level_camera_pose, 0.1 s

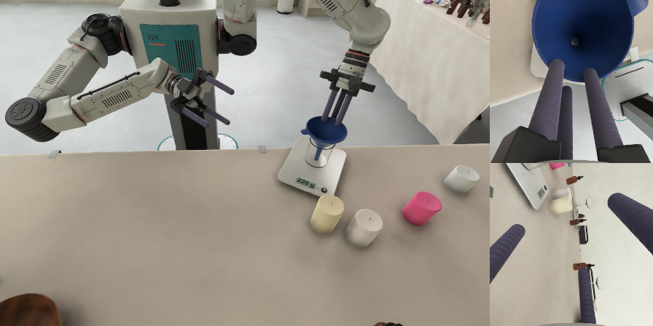R -54 439 603, 81 14 -57, 39 -86 34, 116. L 273 458 611, -21 91 -35, -98 -21 4, 32. Camera 603, 2 73 68, 100 -3 0
R486610401581514443539414534116 L568615403479591465402479504032

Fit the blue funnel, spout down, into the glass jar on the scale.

L570608405479591465402479504051
